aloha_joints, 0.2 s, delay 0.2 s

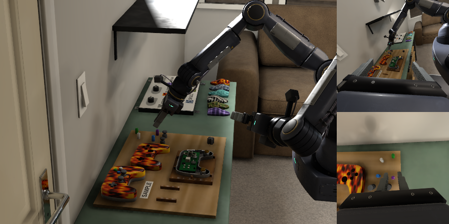R joints 3 54 11 82 112 -26 49, 665 -156 884, 52 4 -86, 7 -100 0, 26. L joints 74 7 16 107 47 97 21, 323 346 1132, 44 -86 -26, -86 -31 -40, 110. Torso joints 539. Base. Camera 358 1631 1700, 13 -91 -39, -99 -15 1
[1.297, 0.118, 0.279, 1.869, 0.826, 1.694, 0.362, 1.00, 0.058, 0.947, 0.187, 1.439, 1.959, -0.450, 0.856, 0.23, 0.539, 0.000, 0.000, 0.000]

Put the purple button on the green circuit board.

[1.297, 0.119, 0.279, 1.869, 0.826, 1.694, 0.363, 1.00, 0.057, 0.949, 0.190, 1.435, 1.963, -0.455, 0.853, 0.23, 0.539, 0.000, 0.000, 0.000]
